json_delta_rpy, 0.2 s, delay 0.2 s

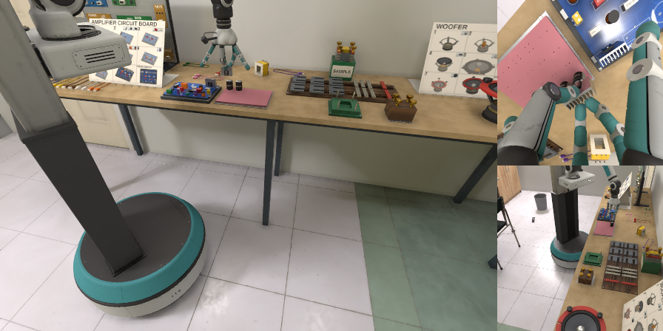R 596 10 901, 1 0 -100, 83 56 0, 15, tips 0 -15 147, 103 -34 138, 8 13 147, -9 13 146, -104 -34 137. Base. Camera -81 -889 1239, 52 58 -63, 74 -67 -1

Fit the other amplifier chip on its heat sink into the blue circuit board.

{"arm": {"position": {"x": -28.8, "y": 37.8, "z": 0.1}, "grip": 0.00}}
